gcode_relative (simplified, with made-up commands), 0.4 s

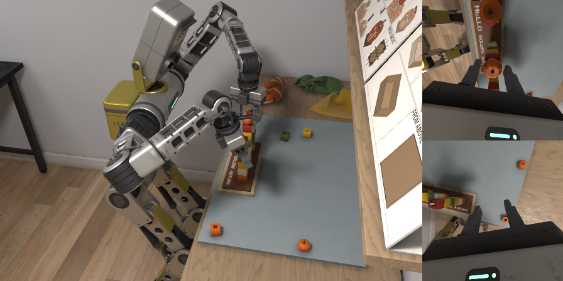R 409 -276 275, 34 16 -93, 42 -91 -1, 47. L 375 -6 234, 0 0 -100, 96 -28 0, 48. Base. Camera 549 -1208 1027, -20 78 -59, 97 22 -4

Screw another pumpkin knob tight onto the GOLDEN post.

T2 G91 G1 X0.4 Y0.1 Z0.0 A-0.1 B0.1 C2.2 S8.1
